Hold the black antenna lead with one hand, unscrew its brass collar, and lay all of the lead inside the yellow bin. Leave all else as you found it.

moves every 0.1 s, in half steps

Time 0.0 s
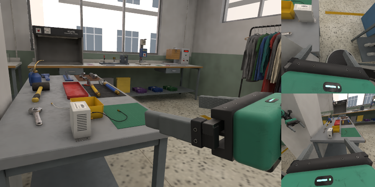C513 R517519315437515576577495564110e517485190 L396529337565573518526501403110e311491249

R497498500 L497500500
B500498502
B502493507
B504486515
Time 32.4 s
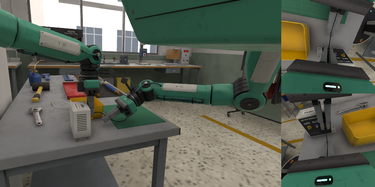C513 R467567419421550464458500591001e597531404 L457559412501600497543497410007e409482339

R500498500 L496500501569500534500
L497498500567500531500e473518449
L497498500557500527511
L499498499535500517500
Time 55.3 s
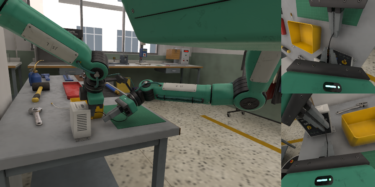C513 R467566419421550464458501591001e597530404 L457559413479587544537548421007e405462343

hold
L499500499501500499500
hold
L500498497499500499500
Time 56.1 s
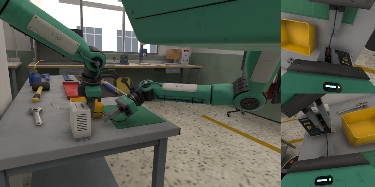C513 R467567419421550464458501591001e597531404 L456560413491598516543518411018e406459345

L506496495431500463500
L505496493428500463500
L505496493431500463500
L507496493438500468482
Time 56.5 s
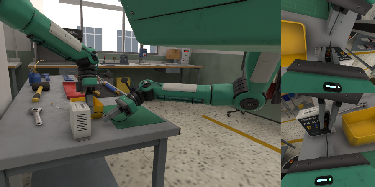C513 R467567419421550464458501591001e597531404 L456559412517592464540460417018e417468353

L506496495460500480500
L503496497485500492500
L499498499
hold
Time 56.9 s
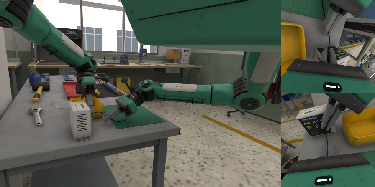C513 R467566419421550464458501591001e597531404 L457559411525581448535442426007e425474357

L497500500522500512500
L496502501547500525500
L494502503564500531500
L494502503569500534500
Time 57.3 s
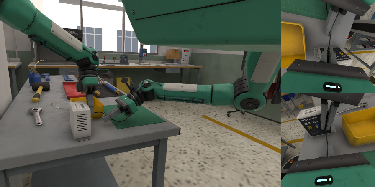C513 R467566419421550464458500591001e597531404 L457559412512596474541471413007e414465351

L494502503569500534500e451450461
L494500503568500533500
L496500501564500531500
L496500501561500531511
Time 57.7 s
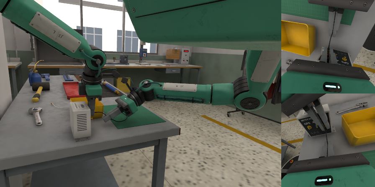C513 R467566419421550464458501591001e597530404 L457559413487596525541528413007e406457345

L497498500546500520500
hold
L502498496489500494500
L502500496458500481500
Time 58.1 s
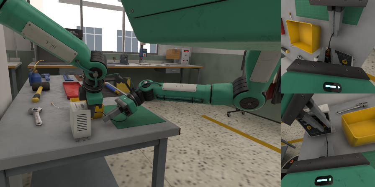C513 R467566419421550464458501591001e597530404 L456559413480590540538544419018e405459344

L503498497440498470500e509494513
L503498497432498464500e514532509
L503500492428500463500
L505496493428500463500
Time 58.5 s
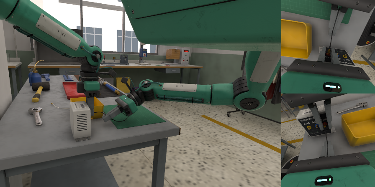C513 R467566419421550464458500591001e597530404 L456560412502600493543492410018e409462347

L507496493429500464500
L506496495434500466482
L504496496454500477500
L501498499482500489500
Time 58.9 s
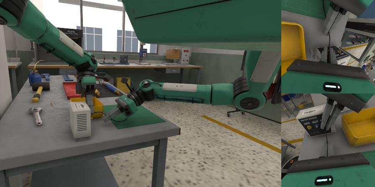C513 R467567419421550464458500591001e597530404 L457559411524583449536444426007e425474357

L500498500
hold
L499500501518500511500
L497502503543500523500
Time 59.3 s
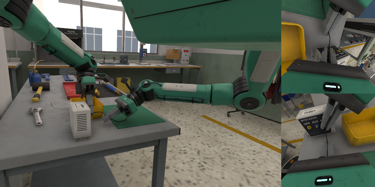C513 R467566419421550463458501591001e597530404 L457559411523584450536445424007e424473357

L497502503562498532500
L496502504572498534500
L496500504571500533500
L496500504568500533500
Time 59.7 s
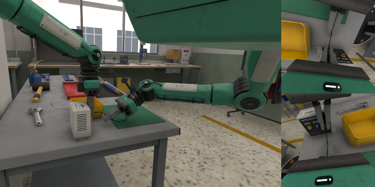C513 R467566419421550464458500591001e597530404 L457559412500600498543498410007e409460347

L497500503564500531500e478484479
L497500503560502530500
L499498501549500523511
L500498500525500510500
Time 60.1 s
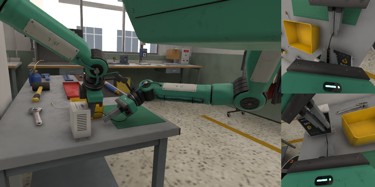C513 R467567419421550464458501591001e597530404 L456559413479589541538546420018e405460344

hold
L501498499500500500500
L502500496489500494500
L500500494465500483500
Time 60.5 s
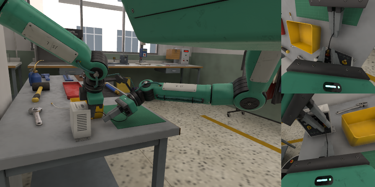C513 R467566419421550464458501591001e597530404 L456559413480589541538545420018e405460343

L499498496444498475500e511486515
L501498499432498467500e516518515
L503500494428500463500
L505498493427500461500
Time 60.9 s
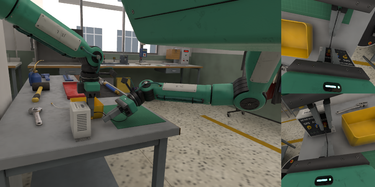C513 R467567419421550464458501591001e597530404 L456560413501600495544496410018e409461347

L507494493428500463500
L507496493434500466500
L506496495449500474482
L503496494475500488500
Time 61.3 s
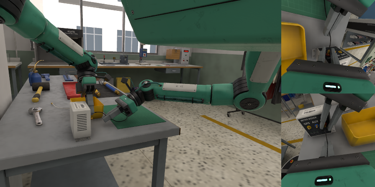C513 R467567419421550464458501591001e597530404 L457559412524583450536444425010e424473357

hold
hold
L497500500512500508500
L496502501536500519500
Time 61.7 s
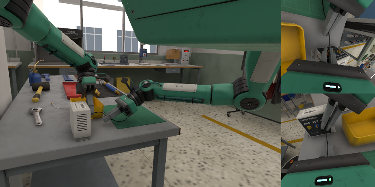C513 R467566419421550464458501591001e597530404 L457559411523583450536445425007e424473357

L494502503558500528500
L494502503569500534500
L494502503571500536500
L494500503568500533500e462456470
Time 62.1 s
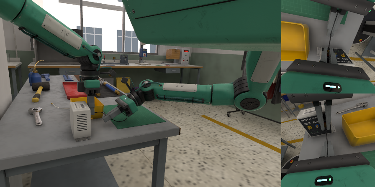C513 R467566419421550464458500591001e597530404 L457559412501600495543495410007e410460348

L493500501564500531500
L494500500562500530500
L496500501556500525511
L497498500531500513500
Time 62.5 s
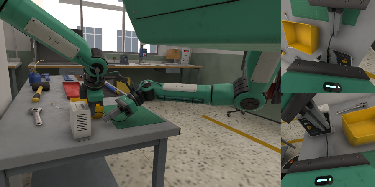C513 R467566419421550463458501591001e597530404 L457559413480589541538545419013e405459344

L500500497
hold
hold
hold
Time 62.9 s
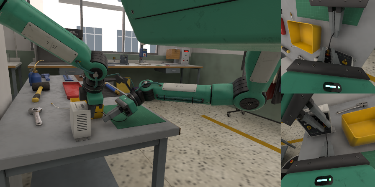C513 R467567419421550464458501591001e597530404 L456559413479588544538548421018e405460344

hold
hold
L500500494475500488500
L500500494449498476500e509474516
L501496499436498469500e514508515
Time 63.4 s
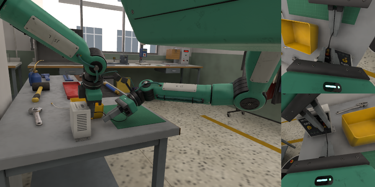C513 R467566419421550464458500591001e597531404 L456560413486595527541530414018e406457345

L503498497429500464500e521542514
L503498494427500461500
L505498493427500461500
L507496493432500464500
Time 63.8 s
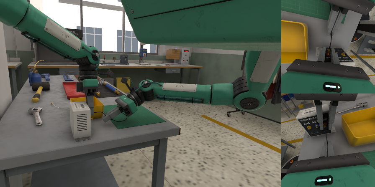C513 R467567419421550464458501591001e597530404 L456560412512596474542471414018e414466351

L506494495440500470482
L503496494465500483500
L502498496489500494500
L499500499
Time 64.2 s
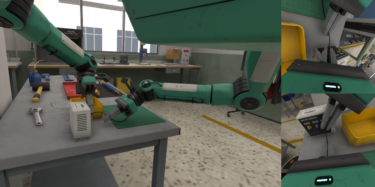C513 R467566419421550464458500591001e597530404 L457559411525581448535442427007e426474357

L499500499506500503500
L497502500526500514500
L496504501551500526500
L494504503566500534500
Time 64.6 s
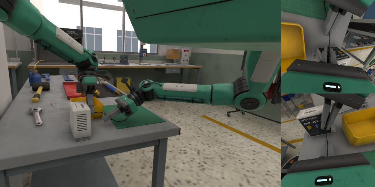C513 R467566419421550464458500591001e597530404 L457559412517592464539460417007e417469353

L494504503571498536500
L494502503569500534500
L496502501567500531500
L496502501564500531500
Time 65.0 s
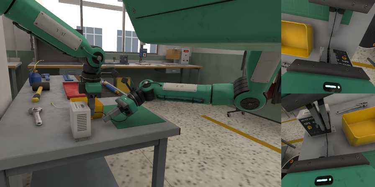C513 R467566419421550464458500591001e597530404 L457559413492598515542517411007e407457346

L496502501561500528511
L497500500540500517500
hold
L502498496483500491500
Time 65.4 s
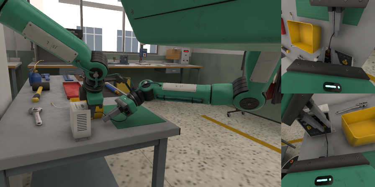C513 R467567419421550464458501591001e597530404 L456559413479588543538548421018e405460344

L503500494456500478500e508474515
L503496497439498469500e509504510
L503498497429498464500e519534515
L503498494427500461500
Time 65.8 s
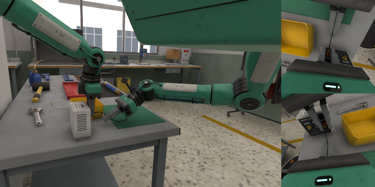C513 R467566419421550464458500591001e597531404 L456560413497600504544505410018e408460346

L506496495427500461500
L506496492432500464500
L507496493438500468482
L503496494460500480500
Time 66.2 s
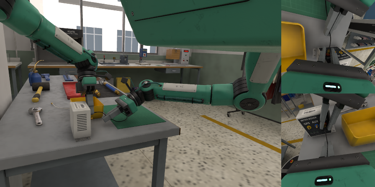C513 R467567419421550464458501591001e597531404 L457559411522586454537449423008e422472356

L500498500485500492500
hold
L499498501504500502500
L499500501525500512500
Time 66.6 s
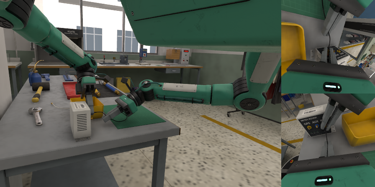C513 R467566419421550464458501591001e597531404 L457559411525581447535442427007e426474358

L497502503547500525500
L496502504564500531500
L496502504571500536500
L496500504571500536500
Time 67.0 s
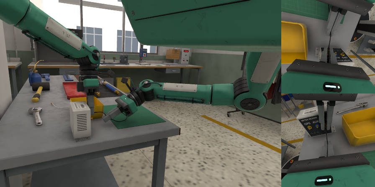C513 R467566418421550464458500591001e597531404 L457560412505599487543486411007e411462349

L496500504568500533500e469460475
L497500503565500530500
L499500501561500528511
L500498500544500519500
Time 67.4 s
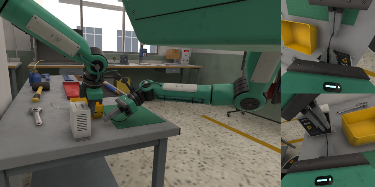C513 R467566419421550464458501591001e597531404 L456559413482592536539540417013e406458345

L501498499520500507500
hold
hold
L502500496483500494500
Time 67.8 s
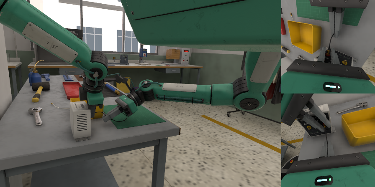C513 R467567419421550464458501591001e597531404 L456559413479588544538548421018e405460344

L500500494458500481500
L500498497442498472500e508498509
L502498496432498464500e514534509
L502500493427500461500
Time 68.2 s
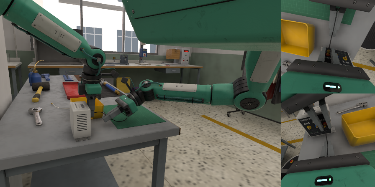C513 R467566419421550464458501591001e597530404 L456560413495600506544507410018e407459346

L506496495427500461500
L509496495429500464500
L507496493436500466482
L503494494456500475500
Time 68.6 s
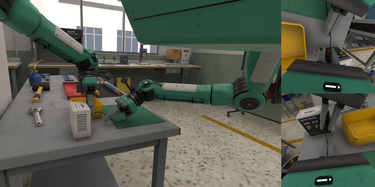C513 R467567419421550464458501591001e597530404 L457559412521587455538450422010e421471355

L500496497481500491500
hold
hold
L497500500519500509500
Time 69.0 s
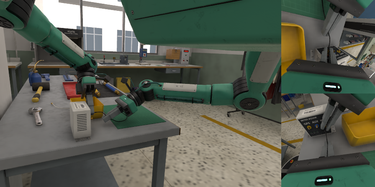C513 R467566419421550464458501591001e597530404 L457559411525581447535442427007e426474358

L496500501542500522500
L494502503561500531500
L494502503571500536500
L494500503571500536500
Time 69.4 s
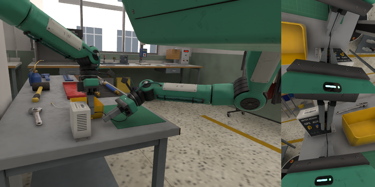C513 R467566419421550464458500591001e597530404 L457559412507599484542483411007e412463350

L494500503568500533500e465460470
L494500503564500531500
L496500501562500530500
L497498500550500522511
